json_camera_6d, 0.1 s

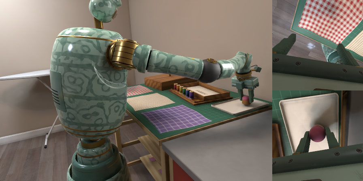R 564 43 967, 30 89 35, 48 17 -86, 40. L -143 -153 1418, 8 96 26, 59 17 -79, 110. Base. Camera 1164, -8 -96 -26
{"right": {"position": [0.564, 0.043, 0.967], "rotation": [0.823, -0.428, 0.373, 0.480, 0.172, -0.860], "gripper": 0.040}, "left": {"position": [-0.143, -0.153, 1.418], "rotation": [0.804, -0.222, 0.551, 0.588, 0.165, -0.792], "gripper": 0.110}, "base": [0.000, 0.000, 0.000]}

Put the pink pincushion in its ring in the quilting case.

{"right": {"position": [0.561, 0.020, 0.961], "rotation": [0.823, -0.428, 0.374, 0.480, 0.172, -0.860], "gripper": 0.038}, "left": {"position": [-0.144, -0.153, 1.418], "rotation": [0.804, -0.223, 0.551, 0.589, 0.165, -0.791], "gripper": 0.110}, "base": [0.000, 0.000, 0.000]}
